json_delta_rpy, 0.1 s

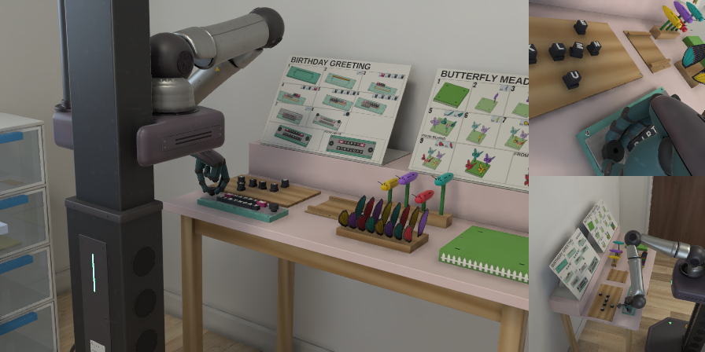R 386 161 39, 1 1 -100, 52 -86 0, 17, tips 14 31 124, 24 63 125, 5 63 125, -10 42 56, -22 41 51. Base. Camera -999 -1054 589, 77 58 -27, 60 -80 2

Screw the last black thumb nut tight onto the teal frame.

{"arm": {"position": {"x": -0.1, "y": -0.3, "z": -0.2}, "rotation": {"roll": 0.0, "pitch": -0.1, "yaw": -11.3}, "grip": 0.03}}
